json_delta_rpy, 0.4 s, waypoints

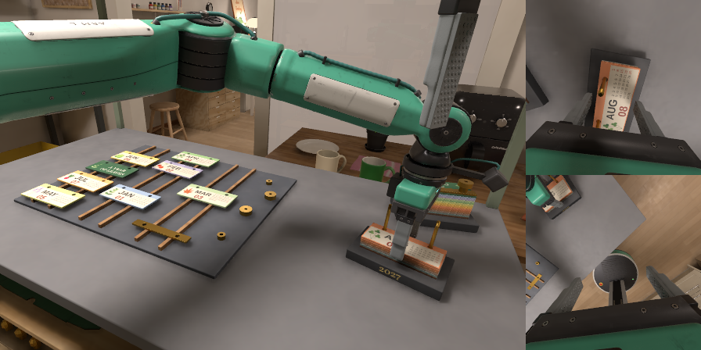R 498 -60 334, 0 0 -100, 0 -100 0, 110. L 727 124 53, -1 0 -100, -94 -35 1, 72. Base. Camera 269 -131 387, 48 76 -43, 86 -51 4

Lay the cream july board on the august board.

{"right": {"position": {"x": -0.2, "y": 0.2, "z": 0.1}, "rotation": {"roll": -0.1, "pitch": -0.1, "yaw": 0.0}}, "left": {"position": {"x": -0.7, "y": 1.4, "z": 33.1}}, "base": {"forward": 0.1, "left": 0.0, "turn_left": 0.0}}
